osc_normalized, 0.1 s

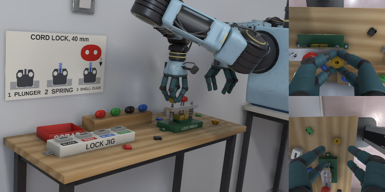R 332 -77 142, 0 0 -100, -100 1 0, 46, tips 19 -31 131, 19 31 131, -19 31 131, -19 -31 131. L 376 144 115, 0 0 -100, 0 100 0, 0, tips 19 7 130, 19 -7 129, -19 -7 130, -19 7 129. Base. Camera -417 1114 360, 68 -71 -19, -71 -70 9

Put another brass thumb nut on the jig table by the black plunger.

[0.000, 0.000, 0.000, 0.000, 0.000, 0.000, 0.17, 0.000, 0.000, 0.000, 0.000, 0.000, 0.000, 0.000, 0.000, 0.000, 0.000, 0.000, 0.000, 0.000, 0.000, 0.005, 0.000, 0.000, 0.000, 1.00, 0.000, 0.000, 0.000, 0.000, 0.000, 0.000, 0.000, 0.000, 0.000, 0.000, 0.000, 0.000, 0.000, 0.000, 0.000]
